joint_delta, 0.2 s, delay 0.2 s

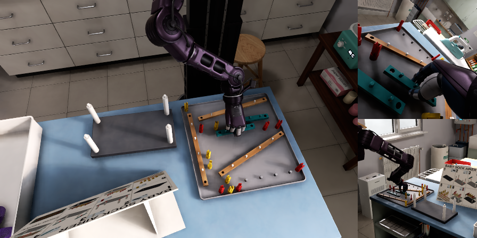R joints 56 23 -114 84 9 -56 107, 471 -54 31, 2 0 -100, 100 0 2, 14, tips 12 24 105, 20 50 106, 6 51 106, -8 33 52, -18 33 47. Torso joints 896. Base. Camera 879 -307 809, -53 7 -84, 17 99 -3

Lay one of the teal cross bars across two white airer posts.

R588577513680571389486486t501509498i499494498m499497498r500501498l500501498 B500500500
